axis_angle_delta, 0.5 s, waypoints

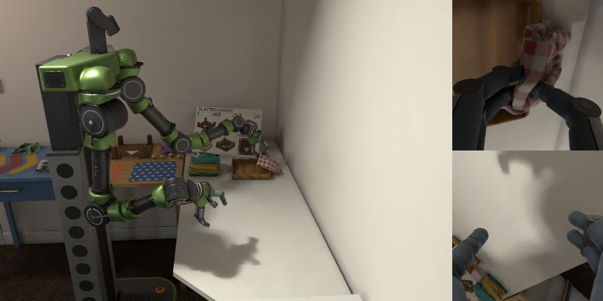R 444 -204 152, 36 34 -87, -70 -53 -49, 90, tips 0 -54 146, 12 53 147, -12 53 147. L 728 469 92, 36 -3 -93, 93 -7 36, 0, tips 0 5 141, 12 -8 144, -12 -9 144. Base. Camera 427 -1431 914, 5 92 -38, 100 -5 0

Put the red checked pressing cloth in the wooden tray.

right position: 0.0 0.0 0.0; rotation: 1.00 -0.09 0.01 0.1; gripper: 9.0; thumb: 0.0 0.0 0.0; index: 0.0 0.0 0.0; middle: 0.0 0.0 0.0
left position: -6.8 0.6 -3.6; thumb: 0.0 -1.8 -1.0; index: 0.0 1.6 -0.8; middle: 0.0 1.6 -0.8
base: 0.0 0.0 0.0
